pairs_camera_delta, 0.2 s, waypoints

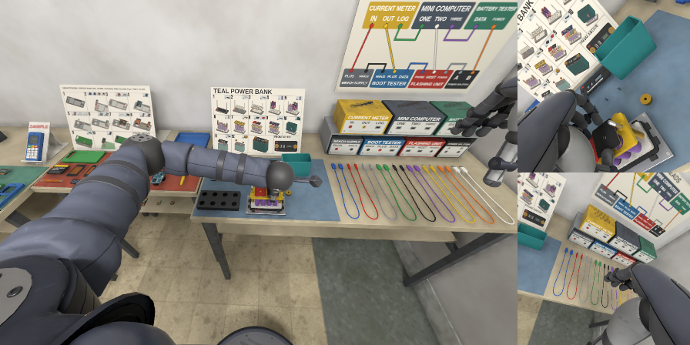R 316 -33 285, 0 70 71, 34 -67 66, 96, tips 15 -12 123, 21 106 124, 4 106 125, -13 107 122, -28 104 102. L 47 66 683, -11 68 73, -4 73 -68, 22, tips 16 -21 107, 17 -70 109, 6 -45 63, -10 -43 56, -22 -42 51. Base. Camera 620, 0 -70 -71

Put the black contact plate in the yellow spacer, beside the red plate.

R: position x=-1 y=+0 z=+0 | L: position x=+0 y=+3 z=+3 grip=-16 thumb thumb_x=+1 thumb_y=-5 thumb_z=-2 index index_x=+1 index_y=+8 index_z=-3 middle middle_x=+0 middle_y=+0 middle_z=+0 ring ring_x=+0 ring_y=+0 ring_z=+0 little little_x=+1 little_y=+0 little_z=+0 | base forward=+0 left=+0 turn_left=+0.0
